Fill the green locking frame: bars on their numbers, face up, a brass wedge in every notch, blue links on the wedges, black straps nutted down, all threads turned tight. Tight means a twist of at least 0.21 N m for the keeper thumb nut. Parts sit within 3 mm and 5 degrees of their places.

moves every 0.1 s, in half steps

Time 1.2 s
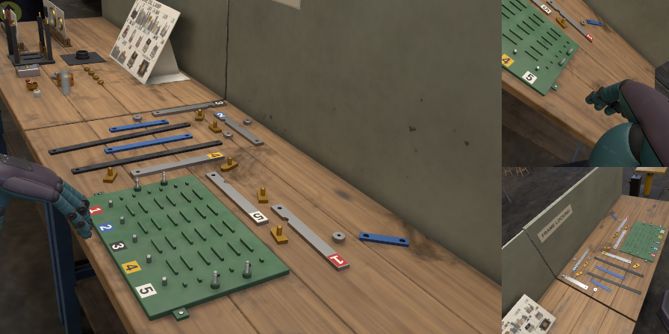C527 R435610405500600500584500554096t515488623i521606624m504606625r487607622l472604602e359496418

R498498501
Rm500498500
Ri498500500m500481499r500489501l500498501
Ri496500500m500456485r500458494l502476507
Ri495500500m502444462r502436467l506446496
Ri496500500m502457456r503447447l507438468
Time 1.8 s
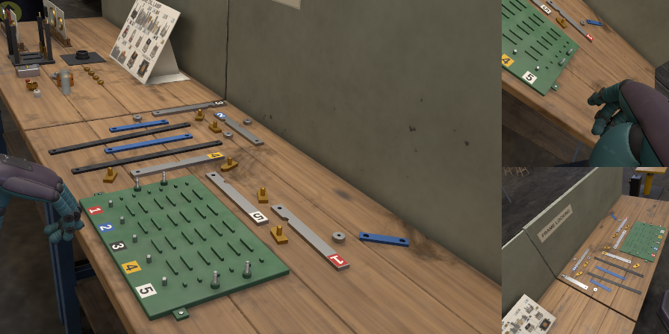C527 R435609405500600500584500554077t515488623i517605624m505554601r488552605l476565606e359496418

Rm502480467r502475452l504460454
Rl502486464
Rm500498493
Rm500500495r500500498l501500497
Rl501500498 B504500500
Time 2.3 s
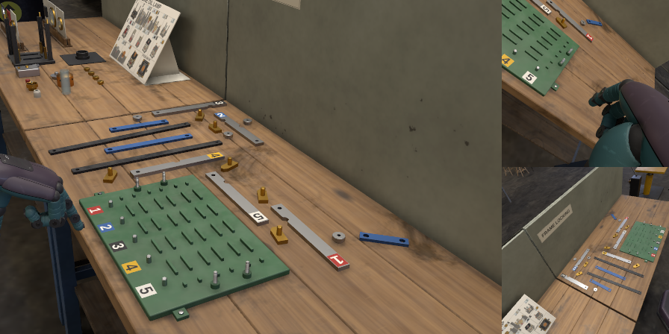C527 R435609405500600500584500554072t515488623i515605624m506543575r490540567l479538563e359496418

Rl501500498 B514499499
Rr500500499 B528498497
Rl500500498 B542496495
B553495494
B560495494
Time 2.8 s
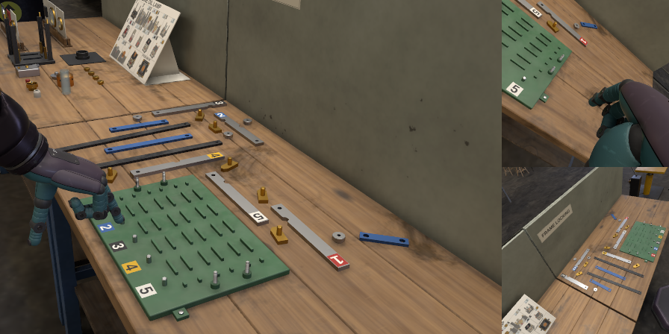C527 R451609412500600500585500553072t515488623i515605624m506543574r490540566l479538561e372497424

Rl500501499 B564495494
B564495494
B561495494
B553495494
B543496495
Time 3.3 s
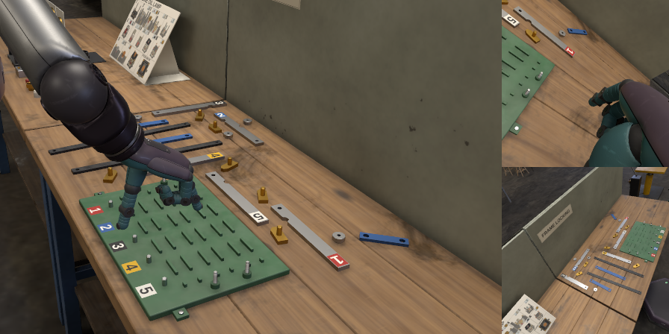C527 R477610423500600500586500551072t515488623i515605624m506543574r490540566l478539560e399496437

B530498497
B516499499
hold
hold
hold
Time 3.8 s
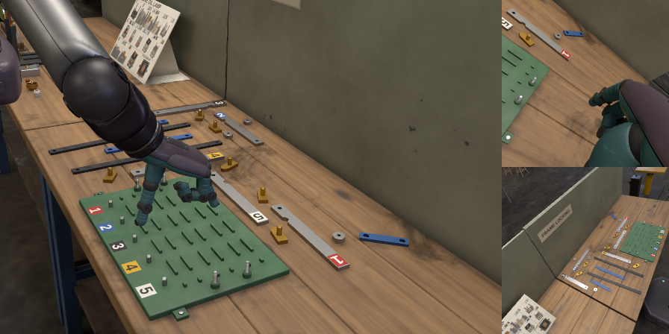C527 R481609425500600500586500550072t515488623i515605624m506543574r490540566l478539560e406496441

hold
hold
R499500503
hold
hold
hold
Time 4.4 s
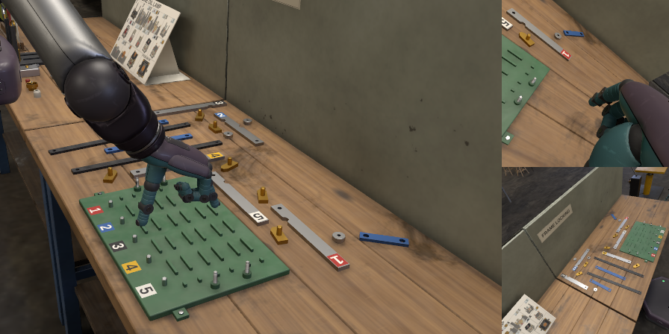C527 R482610425500600500586500550072t515488623i515605624m506543574r490540566l478539560e406496441

R498506501e500508500
R498520501e500522500
R498536501e500538500
R498552501e502552499
R498564501e502562496
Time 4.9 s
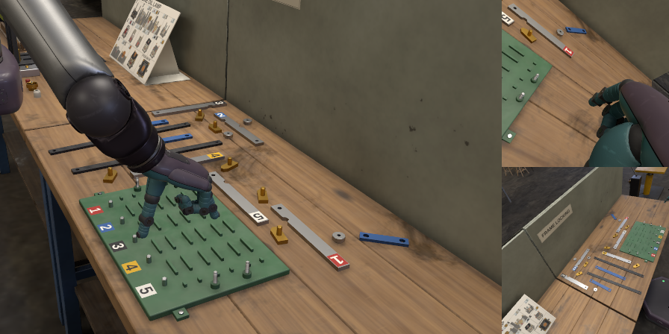C527 R482615425500600500586500550072t515488623i515605624m506543574r490540566l478539560e406502441

R498566501e502564496
R499564503e502562496
R498554501e500554500
R499550503e500552500
R498548501e500552500
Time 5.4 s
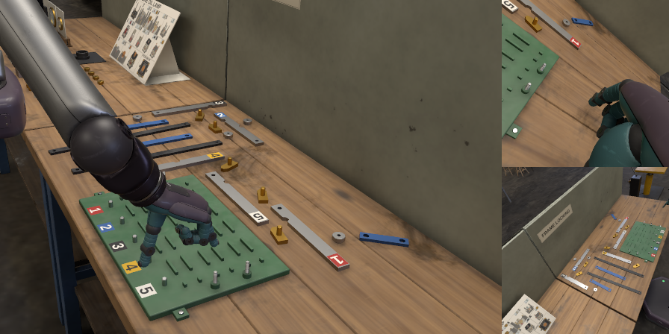C527 R482629425500600500586500550072t515488623i515605624m506543574r490540566l478539560e406514440

R498548501e500552500
R498550501e500552500
R498550501e500552500
R498550501e500552500
R498550501e500552500
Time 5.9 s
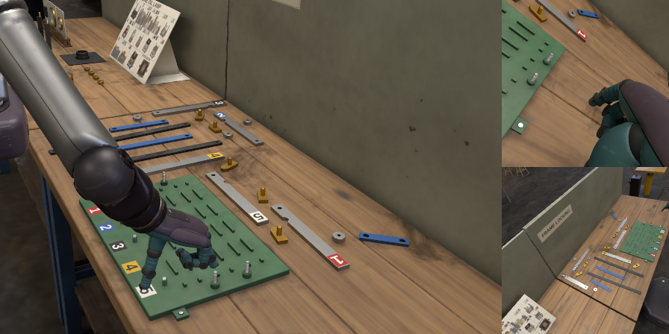C527 R482640425500600500586500550072t515488623i515605624m506543574r490540566l478539560e406525440

R498544501e499548503
R498532501e497538507
hold
hold
hold
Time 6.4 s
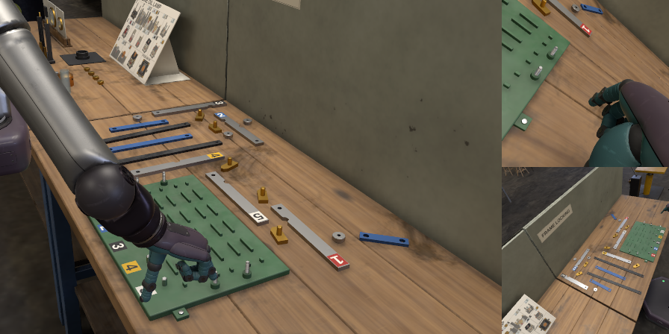C527 R482645425500600500586500550072t515488623i515605624m506543574r490540566l478539560e406532441

hold
R500492512t500502501i500496501
R503482527t500512501i500483499
R506480553i500484498
R508484578t500513501i500486493
R513492607i501487484
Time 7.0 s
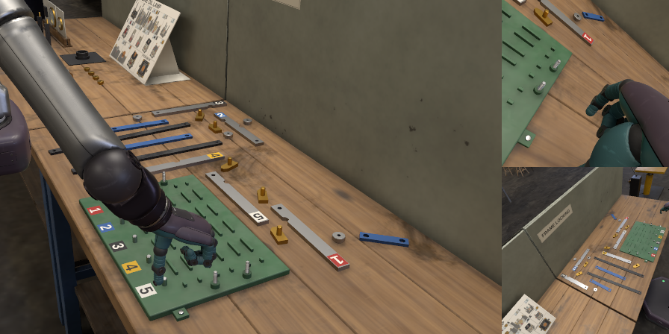C527 R483642434500600500586500550048t515502625i516586620m506543574r490540566l478539560e406528444

R517496628t500504498i501489486
R518498641t500506493i501491490
R520500647t500510486i500498497
R520498647t501511483i500498499
R518500648t501510487
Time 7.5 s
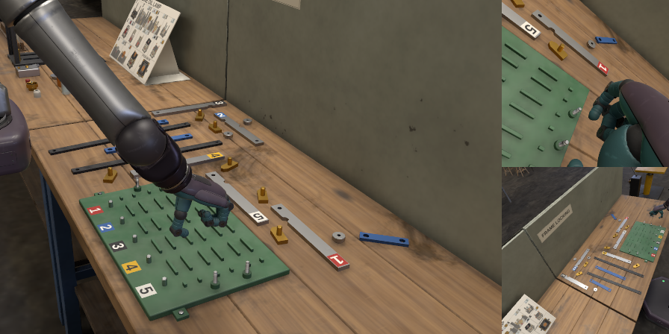C527 R488642462500600500586500550030t516515610i516575607m506543574r490540566l478539560e409523452

R518498648t500502502i501495499l501500499
R518498648t499498502i500500501l501500500
R518498648t500502498i500501500
R518500648
R518500648
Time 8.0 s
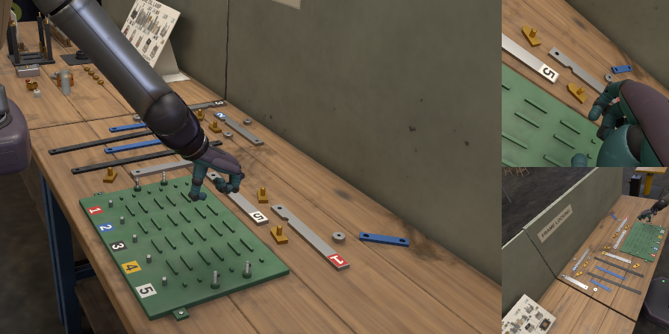C527 R493642493500600500586500550025t516519607i517575607m506543574r490540566l479539560e417521462

R518500648
R520498647
R520500647
R520508647
R519522645
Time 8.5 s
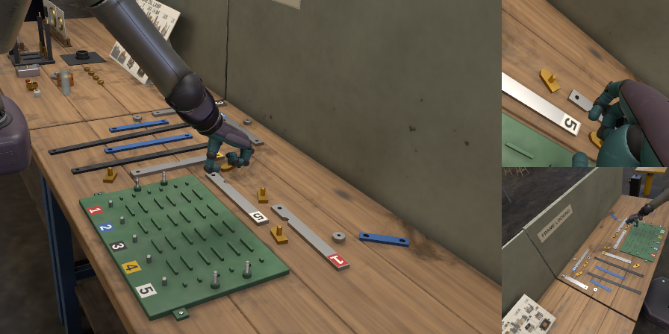C527 R498643524500600500586500550025t516519606i517575607m506543574r490540566l479539560e427521479

R516540638
R515554624e566554564
R511570600
R508578574
R504576543
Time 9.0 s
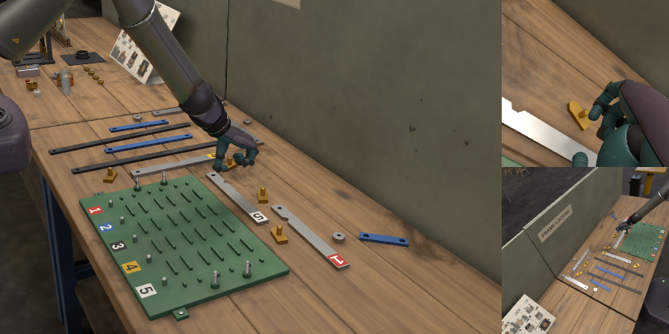C527 R501656546499600500586501550025t516519606i517575607m506543574r490540566l479539560e441531492

R503564522
R500546507
R498532501
hold
hold
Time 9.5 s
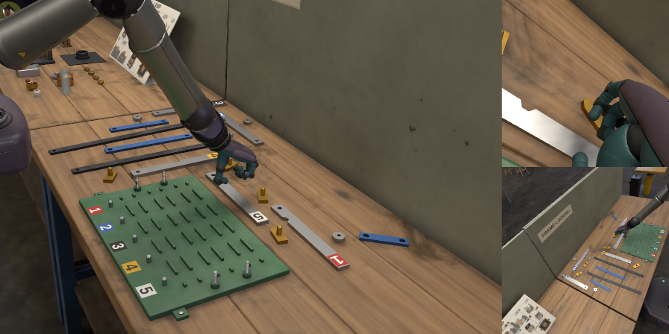C527 R501664548500600500586500550025t516519606i517575607m506543574r490540566l479539560e447542489

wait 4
R497498499
hold
hold
R498514501
R498532501
R501550502
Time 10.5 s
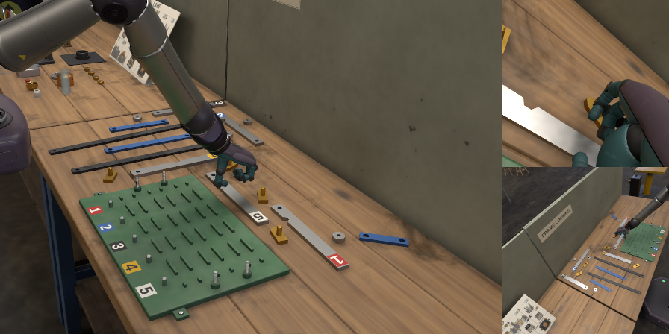C527 R501667548500600500586500550025t516519606i517575607m506543574r490540566l479539560e448544488

R504554502e526566478
R504542502e521552484
R504526502t500503500i500496500e513534494
R505512504i500496499l500500499
R505510504i500497500l500500499
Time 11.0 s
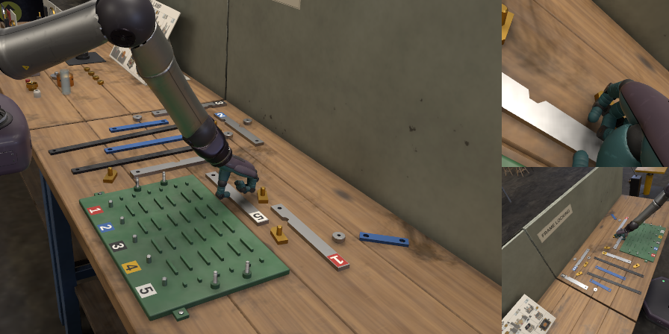C527 R502675549500600500586500550021t516522606i517571607m506543574r490540566l479539559e452553486

R502512503t500504499i500496499m500500499r500500499
R501512502t501510497i501491497m500500497r500500497l500500498
R500512500t501512496i502489496l501500497
R500506500t501499501i500503502m500500501r500500501l500500501
Rt501497502i499505503
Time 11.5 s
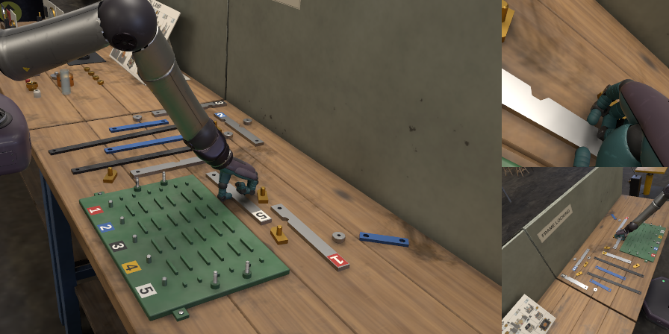C527 R503676549500600500586500550016t517525605i518568606m506543572r490540564l479539558e453555486

Rt501500501i500500502
Rt500508498i501490497m500500499r500501499l500500499
Rt501516494i503484493m500500497r500500497l501500497
Rt501518493i503484492r500500497
Rt502519493i503483492m500500497r500500497l501501497
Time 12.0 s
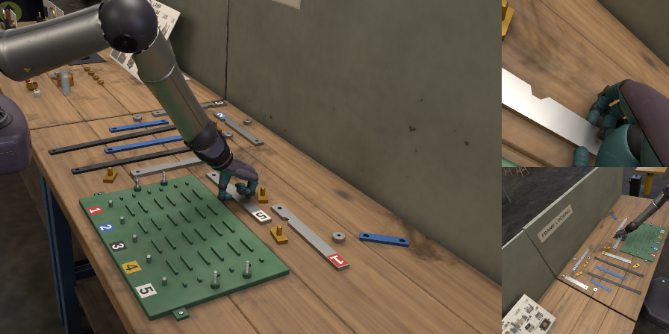C527 R503677549500600500586500550015t517525606i518566607m506543571r490540563l479539557e453555486

Rm500500497r500500497
Rm500500497l501501498
Rm500500497r500500497l500500498
Rm501500497l500500498
hold
